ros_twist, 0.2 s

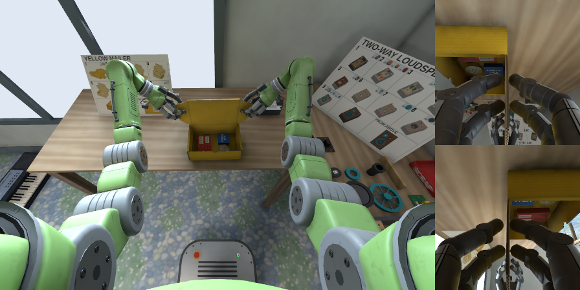R 658 -123 161, -1 66 -76, -100 -4 -2, 6, tips 18 -12 147, 18 11 147, -18 11 147, -18 -11 147. L 648 163 162, 4 -66 -75, 100 4 2, 6, tips 19 9 147, 18 -14 146, -18 -10 147, -18 11 147. Base. Head 0 55. Camera 107 0 687, 57 0 -82, 0 -100 0

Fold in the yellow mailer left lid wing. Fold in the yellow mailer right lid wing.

right_twist: {linear: {x: 0.000, y: 0.000, z: 0.000}, angular: {x: 0.00, y: 0.00, z: -0.04}}
right_gripper: {position: 0.000}
right_thumb: {thumb_x: 0.000, thumb_y: 0.013, thumb_z: -0.001}
right_index: {index_x: 0.000, index_y: -0.002, index_z: 0.001}
right_middle: {middle_x: 0.000, middle_y: -0.017, middle_z: 0.000}
right_ring: {ring_x: 0.000, ring_y: 0.014, ring_z: 0.000}
left_twist: {linear: {x: 0.000, y: 0.000, z: 0.000}, angular: {x: 0.00, y: 0.00, z: 0.04}}
left_gripper: {position: 0.000}
left_thumb: {thumb_x: 0.000, thumb_y: -0.013, thumb_z: 0.000}
left_index: {index_x: 0.000, index_y: 0.011, index_z: 0.000}
left_middle: {middle_x: 0.000, middle_y: 0.000, middle_z: 0.000}
left_ring: {ring_x: 0.000, ring_y: -0.014, ring_z: 0.000}
cmd_vel: {linear: {x: 0.000, y: 0.000}, angular: {z: 0.00}}
head: {pan: 0.00, tilt: 0.00}
